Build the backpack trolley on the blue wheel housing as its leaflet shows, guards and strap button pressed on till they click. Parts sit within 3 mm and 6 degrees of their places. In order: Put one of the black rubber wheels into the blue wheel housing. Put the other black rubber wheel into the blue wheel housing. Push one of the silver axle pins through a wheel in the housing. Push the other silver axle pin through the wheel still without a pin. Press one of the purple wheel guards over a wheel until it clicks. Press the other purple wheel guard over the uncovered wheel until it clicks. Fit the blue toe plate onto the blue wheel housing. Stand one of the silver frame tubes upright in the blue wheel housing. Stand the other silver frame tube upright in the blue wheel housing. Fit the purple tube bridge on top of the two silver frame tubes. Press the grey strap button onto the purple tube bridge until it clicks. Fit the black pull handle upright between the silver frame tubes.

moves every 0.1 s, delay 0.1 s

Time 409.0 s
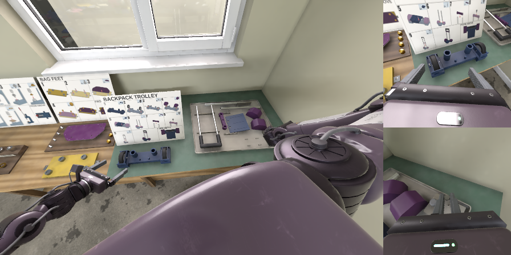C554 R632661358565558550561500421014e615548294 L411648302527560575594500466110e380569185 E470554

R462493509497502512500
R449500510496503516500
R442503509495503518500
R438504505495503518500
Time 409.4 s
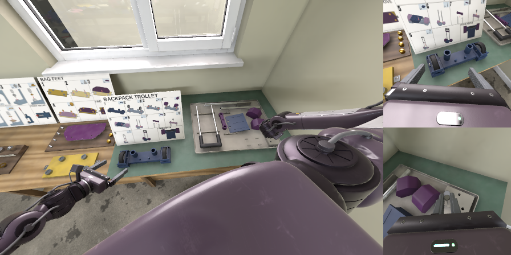C554 R617657361555569546559506419014e616548292 L411648303527560575594500466110e380570185 E470554

R438504500495503518500
R438503496495503519500
R438503495495503519500
R438503493495502518500
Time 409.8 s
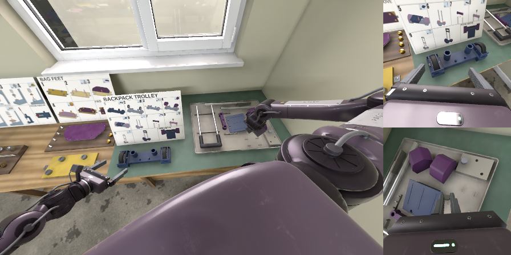C554 R590659362535585538552516416014e613551299 L411648302527560575594500466110e380569185 E470554

R437503491495502518500
R437502489495503519500
R438502488495503519500
R439502487496502518500
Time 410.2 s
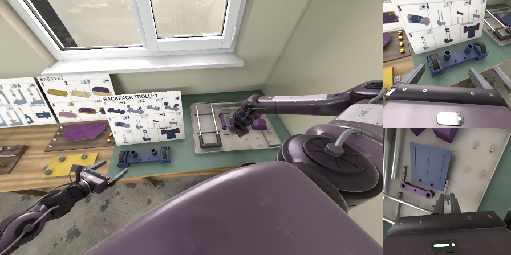C554 R562660358511595530543523413014e609553306 L411648302527560575594500466110e380569185 E470554

R439502485496502518500
R439501483496502518500e487504516
R439500482496502518500e486502517
R440499482496503517500e484505517
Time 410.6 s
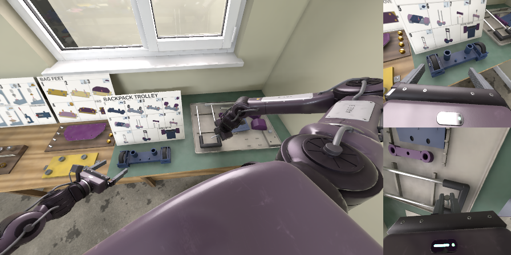C554 R535661352486596524533527409014e604555312 L411648302527560575594500466110e380569185 E470554

R442500479495503517500
R443500476495502517500
R443499475496502517500
R445499473497502516500
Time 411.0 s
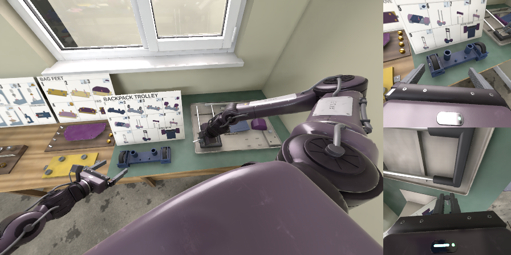C554 R509662343463591518522527406014e598558319 L411648302527560575594500466110e380569184 E470554

R448500472497502515500
R456505475497502513500e478516513
R466511481498501510500e477516512
R479517490
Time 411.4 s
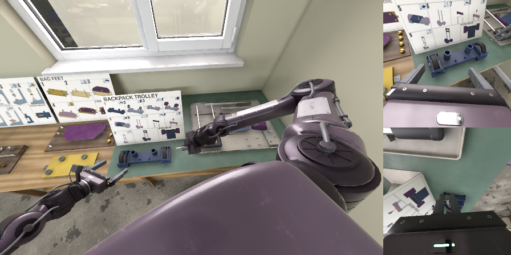C554 R486663332444582515513526404014e589565325 L412648302527560575594500466110e380569185 E470554

R490520496
R496514499
R499505500
R500500500
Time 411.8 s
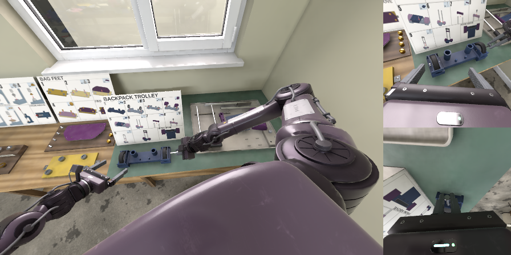C554 R479670329441579514512526404014e583570327 L412648302527560575594500466110e381569184 E470554

R499499499
R499500499
R499500500
hold
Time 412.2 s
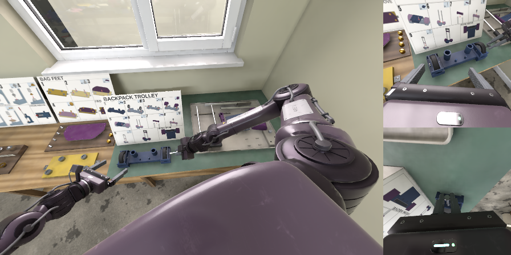C554 R478670329441579514512526404014e582571328 L412648302527560575594500466110e380569184 E470554

R500499499
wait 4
R501500500
R502500500
hold
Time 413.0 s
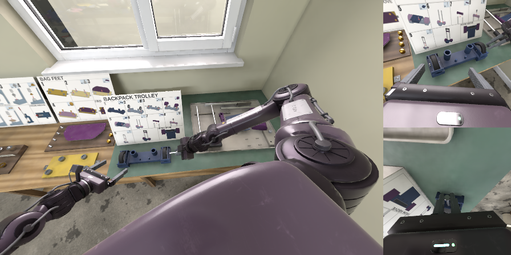C554 R478670329441579514512526404014e582571328 L412648302527560575594500466110e381569184 E470554

hold
hold
R499499499500501501500
R498499499500502501500
R498500498
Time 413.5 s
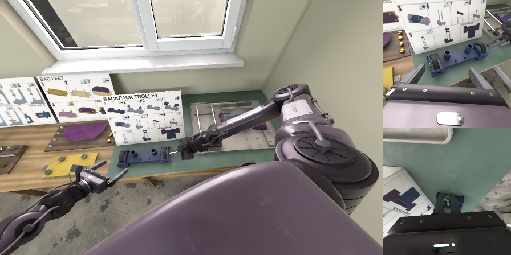C554 R478670329441579515510526404014e582571328 L412648302527560575594500466110e381569184 E470554

R499500499500501500500
hold
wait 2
R500499499
R499499499
